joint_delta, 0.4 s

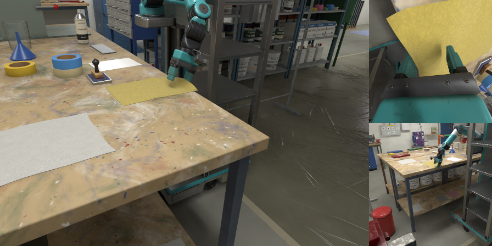R joints -85 63 79 27 28 -21, 384 450 905, 40 7 -91, 91 1 40, 65. Torso joints 771. Camera 881 1287 1245, -47 -74 -48, -85 52 3

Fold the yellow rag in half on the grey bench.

R491496503505505509471
